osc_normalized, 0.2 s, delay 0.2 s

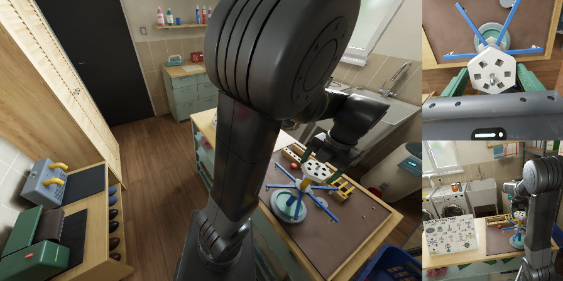R 261 -307 296, 0 0 -100, -81 -58 0, 86. Base. Camera -87 10 712, 73 10 -68, 13 -99 0

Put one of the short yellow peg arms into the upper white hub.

[0.043, -0.063, 0.138, 0.000, 0.000, 0.000, -0.57, 0.000, 0.000, 0.000]
